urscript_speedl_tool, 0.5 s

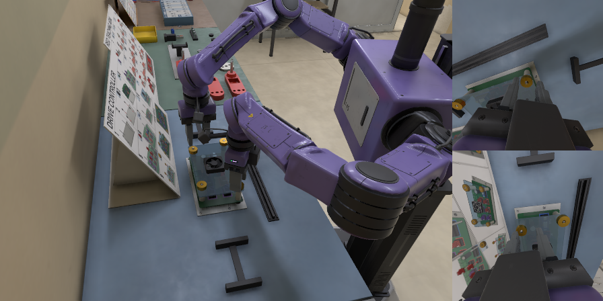R -65 592 762, 0 100 0, 96 0 29, 36. L 48 610 612, 0 100 0, -32 0 -95, 36. Base. Camera 696, 2 64 77, 100 -3 0

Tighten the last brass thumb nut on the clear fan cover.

speedl(in_tool([-0.013, 0.116, 0.009, 0.00, 0.01, -1.68]), a=5) # right
rq_move(157) # right
speedl(in_tool([-0.145, 0.047, -0.021, 0.01, 0.00, -1.54]), a=5) # left
rq_move(157) # left
set_base([0.000, 0.000, 0.000])
